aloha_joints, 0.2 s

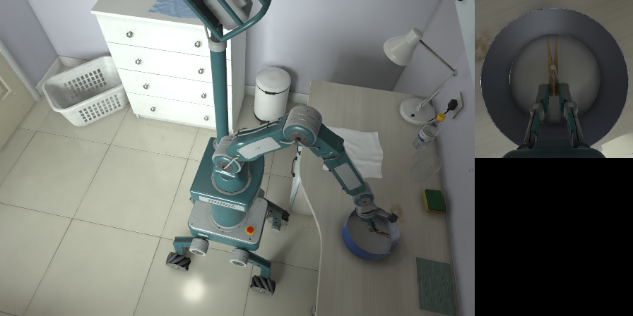R joints 6 34 108 153 -10 35, 596 -81 857, 47 -14 -87, -28 -96 0, 11. Base. Camera 227 -675 2079, -14 52 -84, 97 26 0
[0.112, 0.587, 1.887, 2.663, -0.181, 0.620, 0.16, 0.000, 0.000, 0.000]

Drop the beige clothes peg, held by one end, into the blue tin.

[0.118, 0.657, 1.870, 2.644, -0.131, 0.637, 0.01, 0.000, 0.000, 0.000]
